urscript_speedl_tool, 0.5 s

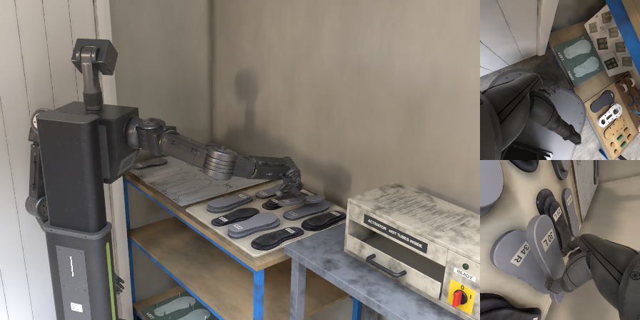R 230 907 1957, 61 78 11, -36 16 92, 33, tips 13 8 105, 13 70 106, 6 38 53, -8 35 48, -18 34 43. L -482 1334 2038, 82 48 -31, 20 -75 -63, 81, tips 13 10 103, 18 -89 104, 3 -90 105, -10 -90 102, -24 -88 86. Base. Camera 1804, 0 36 93, 100 0 0

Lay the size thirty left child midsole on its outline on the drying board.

speedl(in_tool([0.095, 0.025, -0.076, 0.32, 0.10, 0.45]), a=5) # right
rq_move(203) # right
set_thumb([0.000, 0.000, 0.000]) # right
set_index([0.000, 0.000, 0.000]) # right
set_middle([0.000, 0.000, 0.000]) # right
set_ring([-0.002, 0.002, -0.002]) # right
set_little([-0.001, 0.002, -0.003]) # right
speedl(in_tool([0.000, 0.000, 0.000, 0.00, 0.00, 0.00]), a=5) # left
rq_move(0) # left
set_thumb([0.000, 0.000, 0.000]) # left
set_index([0.000, 0.000, 0.000]) # left
set_middle([0.000, 0.000, 0.000]) # left
set_ring([0.000, 0.000, 0.000]) # left
set_little([0.000, 0.000, 0.000]) # left
set_base([0.000, 0.000, 0.000])
